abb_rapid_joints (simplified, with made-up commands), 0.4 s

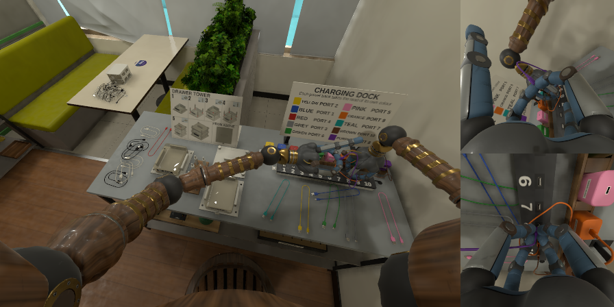R joints 84 68 -101 87 69 -79 65, 569 -627 71, -2 1 -100, 55 -83 -2, 9, tips 0 -18 179, 13 0 179, 2 11 179, -16 -1 179. L joints 4 40 -77 83 123 -24 6, 508 -446 281, -10 -99 0, -99 10 0, 0, tips 0 7 161, 128 0 172, 0 -9 161, -116 0 177. Torso joints 511. Base. Head 0 54. Camera 109 -5 886, 59 0 -81, 0 -100 0
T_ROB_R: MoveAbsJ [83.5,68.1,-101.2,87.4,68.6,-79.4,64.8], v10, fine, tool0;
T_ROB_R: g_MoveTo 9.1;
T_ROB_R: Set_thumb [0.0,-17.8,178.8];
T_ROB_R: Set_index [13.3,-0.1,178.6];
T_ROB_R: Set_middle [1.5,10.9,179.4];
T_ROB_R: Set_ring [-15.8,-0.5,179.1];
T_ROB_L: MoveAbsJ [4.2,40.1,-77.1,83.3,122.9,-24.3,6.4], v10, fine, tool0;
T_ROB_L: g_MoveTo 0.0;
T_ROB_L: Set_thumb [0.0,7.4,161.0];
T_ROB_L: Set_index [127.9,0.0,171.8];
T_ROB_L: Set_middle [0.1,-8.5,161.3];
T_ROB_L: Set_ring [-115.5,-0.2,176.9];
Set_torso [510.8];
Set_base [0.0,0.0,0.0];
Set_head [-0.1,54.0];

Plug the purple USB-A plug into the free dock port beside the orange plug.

T_ROB_R: MoveAbsJ [79.0,67.5,-97.8,77.1,77.0,-83.1,56.5], v150, fine, tool0;
T_ROB_R: g_MoveTo 0.3;
T_ROB_R: Set_thumb [0.0,-11.1,175.5];
T_ROB_R: Set_index [2.3,0.4,172.5];
T_ROB_R: Set_middle [0.4,-0.5,173.2];
T_ROB_R: Set_ring [-3.9,0.0,172.9];
T_ROB_L: MoveAbsJ [4.2,40.1,-77.1,83.4,122.9,-24.2,6.5], v10, fine, tool0;
T_ROB_L: Set_thumb [0.0,-3.4,152.2];
T_ROB_L: Set_index [129.3,0.0,171.2];
T_ROB_L: Set_middle [0.0,7.5,148.2];
T_ROB_L: Set_ring [-115.1,-0.2,177.1];
